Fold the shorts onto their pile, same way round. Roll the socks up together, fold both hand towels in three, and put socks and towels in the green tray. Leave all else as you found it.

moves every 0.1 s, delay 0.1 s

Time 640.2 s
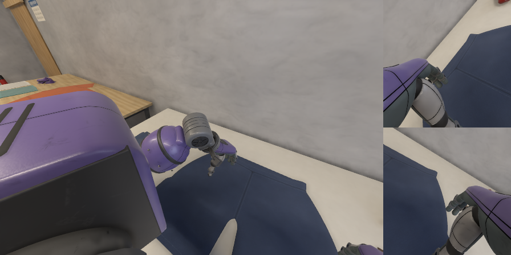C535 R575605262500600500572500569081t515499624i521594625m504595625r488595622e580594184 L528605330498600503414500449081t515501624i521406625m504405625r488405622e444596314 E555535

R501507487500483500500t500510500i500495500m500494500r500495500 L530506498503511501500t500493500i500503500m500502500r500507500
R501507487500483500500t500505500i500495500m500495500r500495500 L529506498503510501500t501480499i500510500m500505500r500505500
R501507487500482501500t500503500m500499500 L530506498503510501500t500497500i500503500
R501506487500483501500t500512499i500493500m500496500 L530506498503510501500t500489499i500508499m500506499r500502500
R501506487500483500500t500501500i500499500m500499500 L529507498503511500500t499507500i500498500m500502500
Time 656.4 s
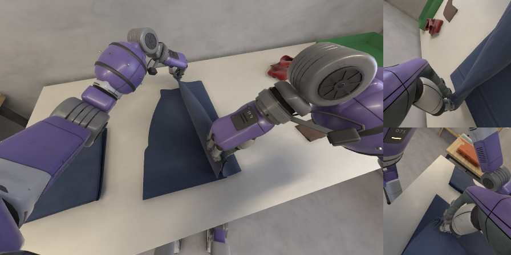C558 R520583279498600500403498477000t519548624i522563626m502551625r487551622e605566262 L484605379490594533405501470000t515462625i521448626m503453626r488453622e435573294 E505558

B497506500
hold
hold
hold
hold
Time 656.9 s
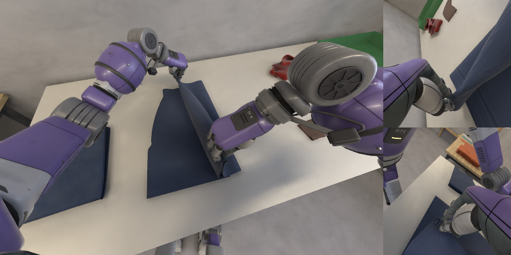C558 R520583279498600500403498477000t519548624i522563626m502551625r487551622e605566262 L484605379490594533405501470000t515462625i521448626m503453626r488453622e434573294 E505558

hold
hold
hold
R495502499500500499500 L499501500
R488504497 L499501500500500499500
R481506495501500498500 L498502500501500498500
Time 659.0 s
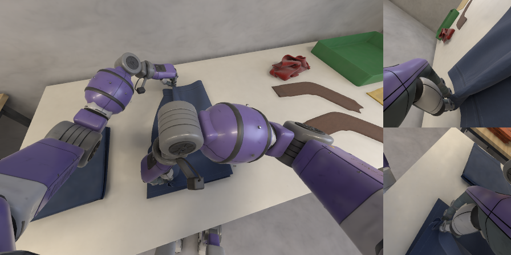C558 R483607270528596506407528478000t519548624i522563626m503551625r487551622e561579282 L477615377514590540408527471000t515461625i521448626m503453626r488453622e427583283 E505558

R482524496502500493500 L491511498503500492500
R484522496502500493500 L492511498503500493500
R488518497501500495500 L494509498502500494500
R492513498501500497500 L495506499501500496500
R496507499501500498500 L497504499
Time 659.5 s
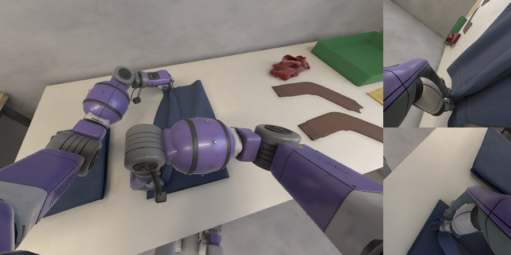C558 R475619268540591509411541479000t519548624i522563626m503550625r487551622e547581282 L473620376526586544413541473000t515461625i521448626m503453626r488453622e427587279 E505558

R498502500 L499502499500500499500
hold
hold
hold
hold
R502500498499500505500 L501500501499500503500
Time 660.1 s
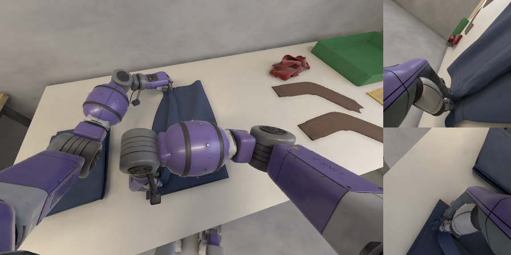C558 R474621268541591510412543479000t519548624i522563626m503550625r487551622e546581282 L472621376528585545414542473000t515461625i521448626m503453626r488453622e427587278 E505558

R504500496498500510500 L501500501498500507500
R505501496497500512500 L502499501497500508500
R505501496497500511500 L501500501498500507500
R503501497 L500500501499500505500
R501500498499500502500
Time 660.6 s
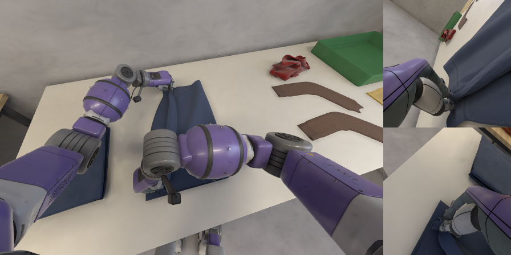C558 R475621266526596507406527478000t519548624i522563626m503551625r487551622e556584279 L473621376518589542410532471000t515461625i521448626m503453626r488453622e426585280 E505558

hold
L499500500
Rt502537477i498475489m502490494r500501500 Lt506458476m502512492r500499500
R500501499500500502500t500522488i498484494m502499498r500507501 L499500500499500501500t504472486i498515493m501502496r499492501
R499501500499500504500t498491499i500502499m501515501r500518501 L499500500499500502500t501501498i500491501m500483500r499480502
R499500500499500505500t498471501i502514500m500523502r500522501 L500499500499500503500t500522500i500478500m500473500r499471501
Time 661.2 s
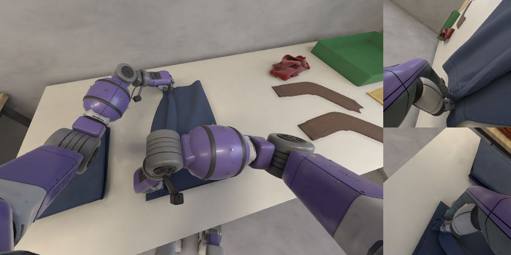C558 R476621266524597506406525477000t518548624i519564626m502551624r487552622e557585278 L473621376517590541409530471000t515461625i521448626m504451626r487452622e426585281 E505558

R500500500499500505500t497469501i501516499m501522500r501521499 L500499501499500504500t501528500i501474499m501475500r500478500
R500500500499500505500t497470500i500515500m501518499 L500499500499500504500i501478498m501483500r501489498
R500500500498500505500t499486500i500506500m501509500r500507499 L499500500499500503500t500511500i500490499m500492500r501493498
R499500500499500505500t500495500i500501500 L499500500499500503500t500502500m500496500
R500500500499500505500 L500499500499500503500
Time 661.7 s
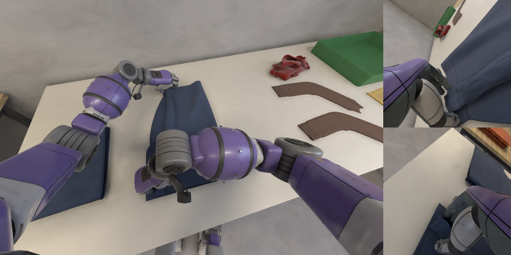C558 R475621266514599503404515477051t515514624i521580625m504579625r488579622e563587275 L472621376511591539407524471051t515487624i521420625m504422626r487423622e426583282 E505558

R500500500499500505500t500501500r500501500 L500499499499500503500
R500500500499500505500 L500499499499500503500
R499500500499500505500 L500499500499500503500
R499500500499500505500 L500499500499500503500
R500500500499500505500 L499500500499500503500
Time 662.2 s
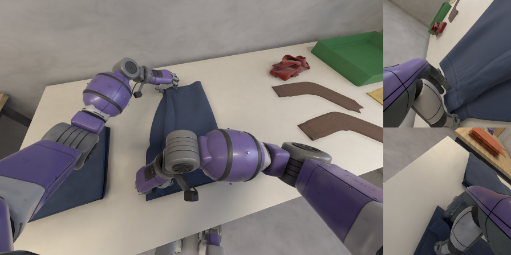C558 R474621266505600502403506477050t515514624i521579625m504580626r487580622e567588272 L472620376506593538406518470050t515486624i521420625m504421625r487420621e426582283 E505558

R500500500499500504500 L499500500499500503500
R500500500499500503500 L500500500499500502500
L500500500500500501500
hold
hold
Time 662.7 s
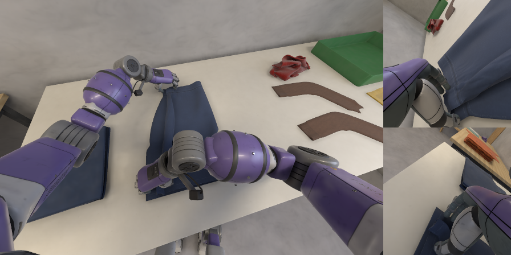C558 R474621266500600500403500476050t515514624i521579625m504580626r487580622e569588271 L471621376502593536406514470050t515486624i521420625m504421625r487420621e426582284 E505558

hold
R497501500500500501500 L499499499499500502500
R494503500499500502500 L497499498499500504500
R491503499499500502500 L495498498499500504500
R489503498 L493499497499500504500
R486502497500500501500 L492498497499500503500
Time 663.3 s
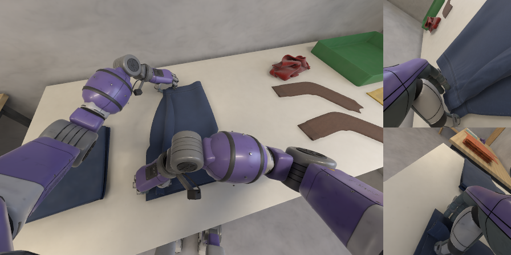C558 R472622266498600499403498477050t515514624i521579625m504580626r487580622e568589271 L470620375498593535405510470050t515486624i521420625m504421625r487420621e425581284 E505558

R484501497 L492499496
R483500497 L492499496
R482501496 L492499497
R483501496 L493499497
R486500497 L493499497
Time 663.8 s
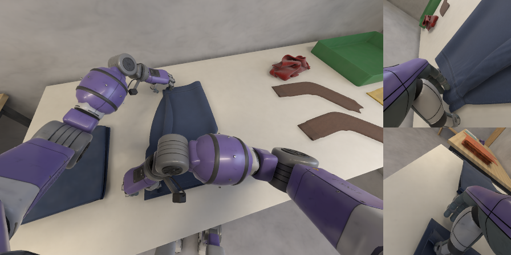C558 R462623264497600499403497477051t515513624i521579625m504580626r487580622e558591271 L465619373496594535405507470050t515486624i521420625m504421625r487420621e421581282 E505558

R489500498 L493498497
R492499499t501502500 L494496497
R494497500 L494493497
R495495500 L494489497
R497493500 L495487497
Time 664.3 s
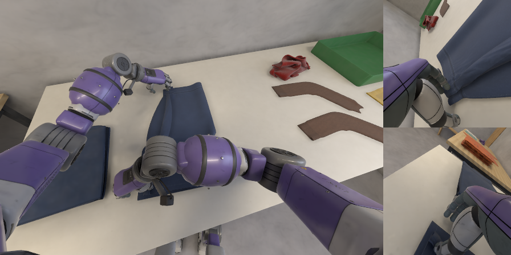C558 R458622263497600499403497476051t515513624i521579625m504580626r487580622e554591272 L462618371496594535405507470050t515486624i521420625m504421625r487420621e419580281 E505558

R498493500t500502499 L495486497
R498493500t500501500 L497487497
R499495500 L498491498
R500497500t500499500 L499495499
Rt500499500
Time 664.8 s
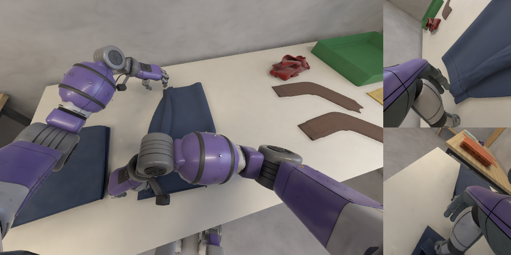C558 R457619263497600499403497477049t515515624i521579625m504580626r487580622e552590273 L460611370496594535405507470050t515486624i521420625m504421625r487420621e416579280 E505558

hold
hold
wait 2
R506496504500502500500t500496500i500504500m500504499r500504500 L502500493498502500500t500495500i500504500m500504500r500504500
R513492509500505499500t500495500i500505500m500505499r500505500 L504500486497504500500t500489500i500510500m500510500r500509500
R520487515500508499500 L507500479495505500500t500488500i500512500m500512500r500512500
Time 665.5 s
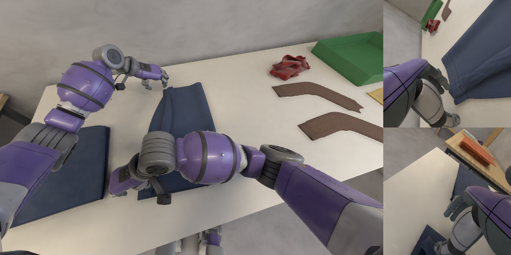C558 R459617265497600499402497480056t515512624i521582625m504583625r487583622e554590273 L461611367497594533404506472042t515482624i521424625m504424625r487424621e415579280 E505558

R525484519500510499500m500502500 L509500474493506499500t500489500i500512500m500512500r500512500
R529484522500511498500 L510500470493507499500t500490500i500511500m500511500r500511500
R531484525500512498500 L510500469493508500500i500505500m500505500r500505500
R532486526500512498500 L509500471493507500500t500497500i500504500m500504500r500504500
R532489527500513499500 L509500474493506500500t500502500m500501500
